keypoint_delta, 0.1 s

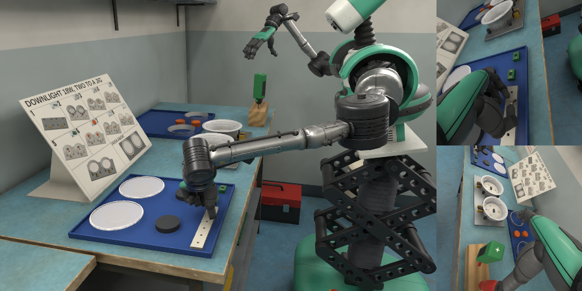R 196 163 1444, 0 100 0, -72 -1 -70, 96, tips 15 -37 106, 21 129 107, 4 131 108, -13 131 104, -31 124 84. L -17 430 667, 15 99 5, 22 1 -97, 5, tips 17 -32 107, 18 -61 108, 6 -43 74, -10 -40 66, -21 -39 59. Base. Camera 1229, 0 36 93, 100 0 0

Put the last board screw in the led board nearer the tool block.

R500500500t500500500i501500501m500499500r500500500l500500500 L490502496521496516518496506t500500501i500500500m500500500r500500500l500500500 B500500500
